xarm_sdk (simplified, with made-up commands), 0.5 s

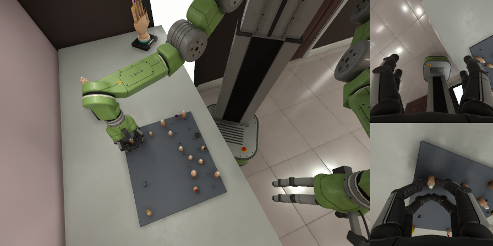R 483 -441 30, 10 14 -98, -81 59 0, 10, tips 19 -13 146, 18 13 146, -18 6 143, -18 -6 143. L 562 105 167, 0 0 -100, 0 -100 0, 126, tips 18 74 147, 18 -74 147, -18 -74 147, -18 74 147. Base. Camera 674 -182 638, -47 -13 -87, -24 97 -1
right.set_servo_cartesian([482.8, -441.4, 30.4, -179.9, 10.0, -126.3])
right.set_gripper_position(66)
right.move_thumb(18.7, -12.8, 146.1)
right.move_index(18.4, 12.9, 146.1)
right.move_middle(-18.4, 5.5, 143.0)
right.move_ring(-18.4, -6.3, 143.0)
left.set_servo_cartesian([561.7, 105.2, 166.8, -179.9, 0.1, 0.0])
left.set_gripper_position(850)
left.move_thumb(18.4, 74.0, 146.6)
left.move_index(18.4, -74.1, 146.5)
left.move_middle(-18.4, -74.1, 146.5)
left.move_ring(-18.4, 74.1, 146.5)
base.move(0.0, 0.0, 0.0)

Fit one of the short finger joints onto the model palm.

right.set_servo_cartesian([476.4, -475.6, 85.4, -179.9, 10.0, -126.3])
right.set_gripper_position(0)
right.move_thumb(18.7, -2.0, 142.0)
right.move_index(18.4, -3.1, 139.2)
right.move_middle(-18.4, -1.9, 139.5)
right.move_ring(-18.4, 0.9, 139.6)
left.set_servo_cartesian([561.6, 105.1, 166.8, -180.0, 0.0, 0.0])
base.move(-0.1, 0.2, 0.0)
